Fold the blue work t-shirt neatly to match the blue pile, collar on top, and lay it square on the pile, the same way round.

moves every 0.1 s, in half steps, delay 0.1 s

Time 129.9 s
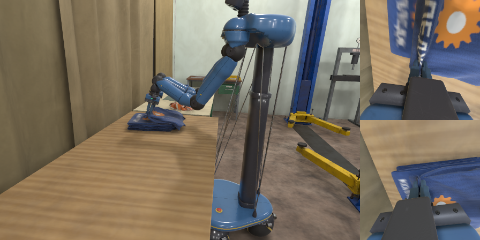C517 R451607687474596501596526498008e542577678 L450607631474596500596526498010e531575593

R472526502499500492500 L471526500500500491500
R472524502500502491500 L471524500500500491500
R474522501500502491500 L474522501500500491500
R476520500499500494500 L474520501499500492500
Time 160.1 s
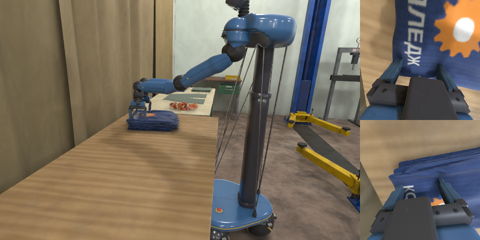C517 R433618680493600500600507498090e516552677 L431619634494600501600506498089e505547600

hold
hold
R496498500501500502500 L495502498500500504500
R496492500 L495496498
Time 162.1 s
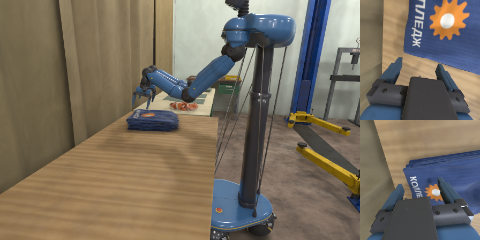C517 R439593685476597500597524498090e527565678 L437594628475597500597525498089e519565595

hold
hold
R499500494500500500460 L506498493501500502504
R501502487501500497460 L515498485
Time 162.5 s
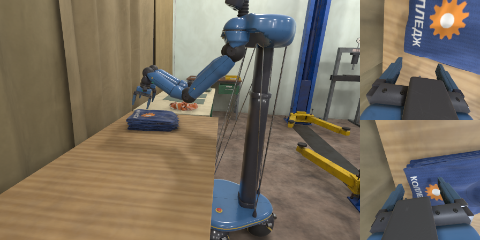C517 R439593685475597500597525498090e528566679 L437594628475597500597525498089e519565595

R501506478500500496460 L524498476500500504500
R500508471500500496460 L531498471501500506500
R500510470500500496460 L536500464499500507500
R499514468500500496460 L541498460499500507500
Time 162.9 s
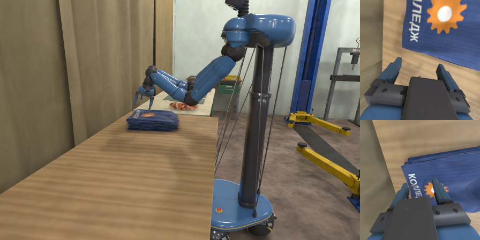C517 R439594680478598500598522498056e527565676 L442593624471596501596529498093e524571592

R499516468499500494472 L543498459500500509500
R500518470499500494500 L543498459500500509500
R501522473499500494500 L543498459501500506500
R502526475499500494500 L542498457501500506500
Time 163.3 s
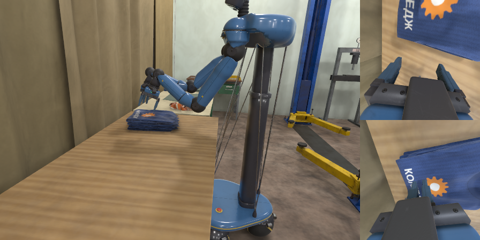C517 R438598673482598500598518498014e525563673 L451593615465594501594535498093e534579586

R501526478500500496500 L542498457500500509500
R500528480500500496500 L543498459500500509500
R502530484499500494500 L543498459499500507500
R501532487499500494500 L543498459499500507500
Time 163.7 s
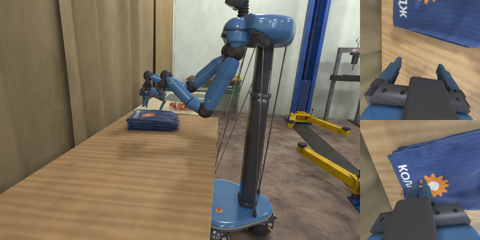C517 R439604668487599500599513498014e524563671 L461592605459591501591541498093e545585579

R500536489499500494500 L543498459499500507500
R500538491499500494500 L543498459500500509500
R502536495500500496500 L537498461501500506500
R503530497500500496500 L532498468501500506500
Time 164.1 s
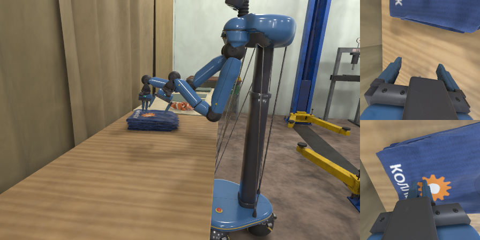C517 R439612666492600500600508498014e523561670 L470592596453588501588547498093e557589573

R501524497 L524498476
R500516500 L517498484499500503500
R503510501 L509500491
L504500498
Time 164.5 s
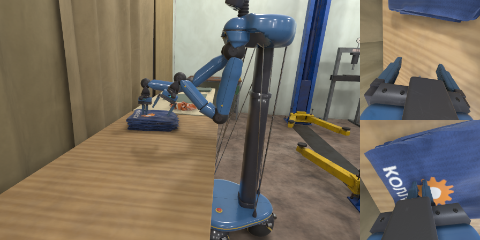C517 R439618665494600500600506498014e522560670 L476591590450587501587550498093e564590570

R500500500
hold
hold
R500502500
R500506500
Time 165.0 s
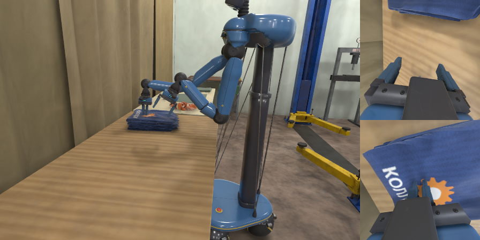C517 R439618665494600500600506498014e522560670 L476591590450587501587550498093e565590570

R500506500
R500504500
R500506500501500497500
hold
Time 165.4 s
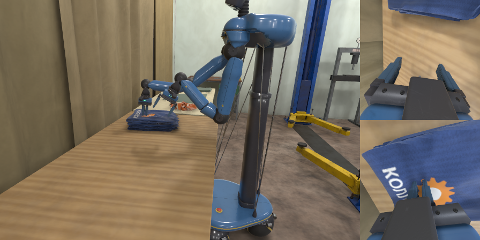C517 R439619666494600500600506498014e522560670 L476591590450587501587550498093e565590570

R500506500500500500500
hold
R502508499
hold
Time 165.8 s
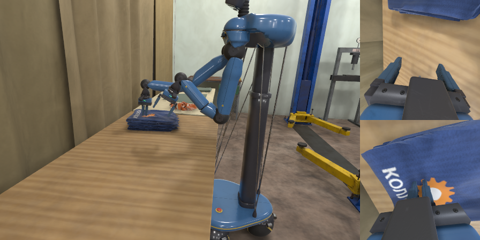C517 R439619665495600501600505498014e521559670 L476591590450587501587550498093e565590570

hold
R500508500
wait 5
R498508501500500500506
R496508500500500500513
R493508499
R489508500500500500520
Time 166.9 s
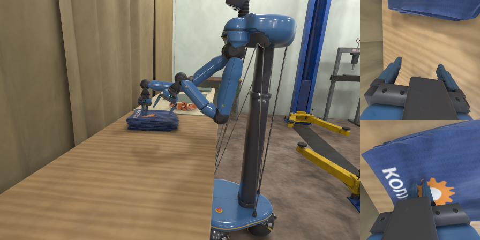C517 R439619665495600501600505498014e521559669 L476591590450587501587550498093e565590570

R489508500
R494510501500500500513
R496508500
R496508502499500498508
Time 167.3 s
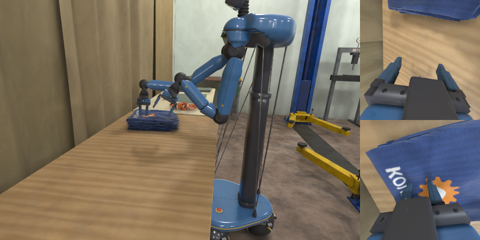C517 R436619665495600501600506498040e519556669 L476591590450587501587550498093e565590570

R494508501
R496510500500500500508
R494508501
R496508502500500500508
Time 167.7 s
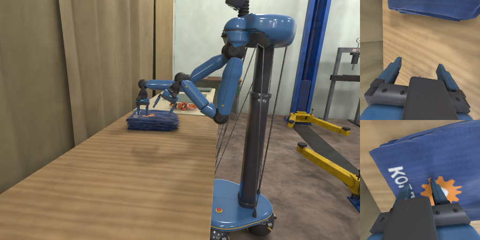C517 R434619665495600501600505498054e517553669 L476591590450587501587550498093e565590570

R494508501
R494510501500500500508
R494508501
R495510502500502500508
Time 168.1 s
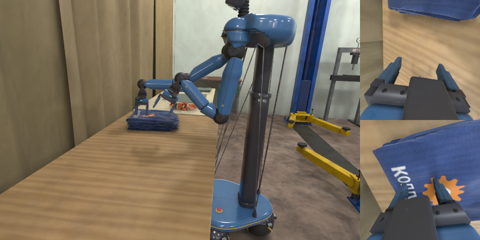C517 R433619665495600501600505498069e515550669 L476591590450587501587550498093e565590570

R492508501
R494508501500500500507
R494508501
R494508501500500500508
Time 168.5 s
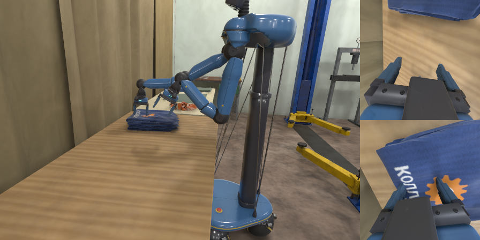C517 R431619665495600501600505498082e513547669 L476591590450587501587550498093e565590570

R492508501
R494510501
hold
R496508502
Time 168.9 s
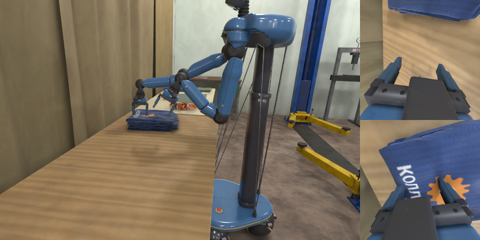C517 R430619665496600501600504498090e510542669 L476591590450587501587550498093e565590570

hold
hold
R496508500
hold
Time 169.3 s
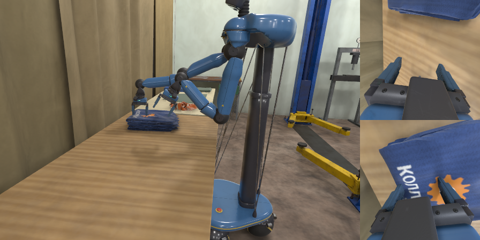C517 R430619666496600501600504498090e509541669 L476591590450587501587550498093e565590570

R496508502
hold
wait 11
R496500502500500504504
R498492501500500509500
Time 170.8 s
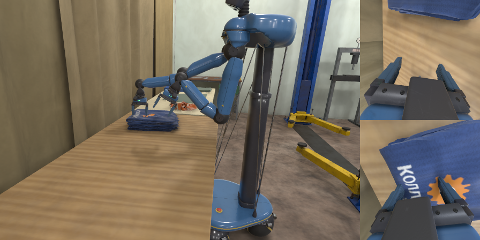C517 R429619666496600501600504498090e509541669 L476591590450587501587550498093e565590570

R498480501500500509500
R500468500500500509500
R504460500500500511500
R510458502500500511500
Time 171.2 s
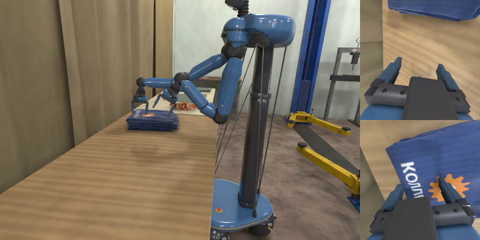C517 R429615666490599500599510498094e515550669 L476591590450587501587550498093e565590570

R516458512500500509500
R525458526500500509500
R534460537500500509500
R543462547500500509500
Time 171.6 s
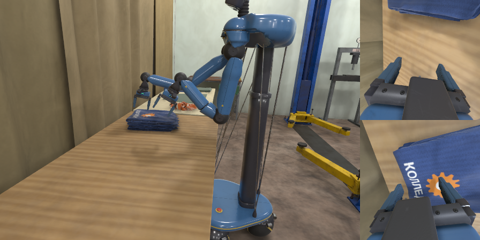C517 R433605668482598500598518498094e522560671 L476591590450587501587550498093e565590570

R550466552501500508500
R552472553501500508500
R552478553500500509500
R552482551500500509500
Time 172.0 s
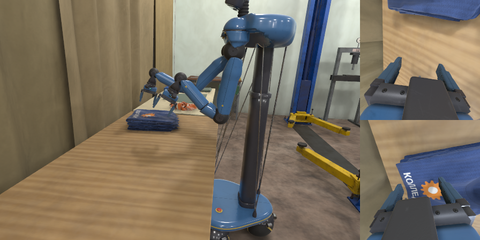C517 R443597679475597501597525498094e532570676 L476591590450587501587550498093e565590570

R551486550500500509500
R551490550500500509500
R553490549501500508500
R555490550501500508500
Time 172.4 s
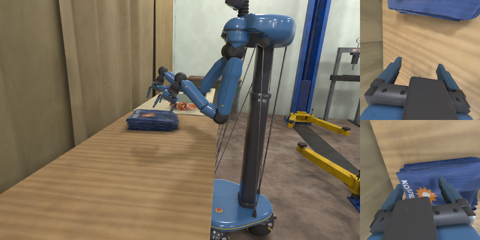C517 R454594690467595500594533498094e543577680 L476591590450587501587550498093e565590570

R558492551500500509500
R559494553500500509500
R562494555500500511500
R562494555500500511500
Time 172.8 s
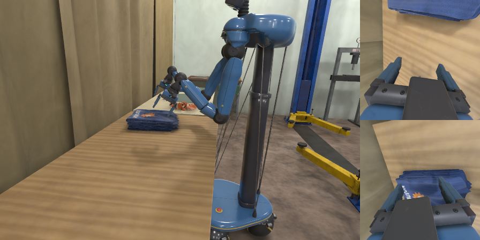C517 R467592701460592500592540498094e554583684 L476591590450587501587550498093e565590570

R557496549500500509500
R549498541500500509500
R538500531501500508500
R527500521501500508500
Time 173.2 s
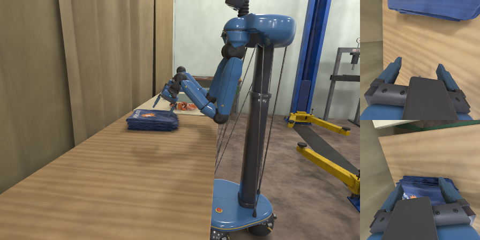C517 R480591712453588500588547498094e565587685 L476591590450587501587550498093e565590570

R513500510501500506500
hold
hold
R498500501
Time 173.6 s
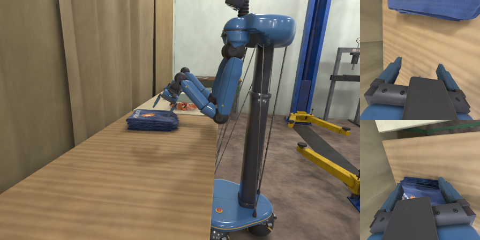C517 R483591715449586500586551499094e570588684 L476591590450587501587550498093e565590570

hold
hold
hold
hold
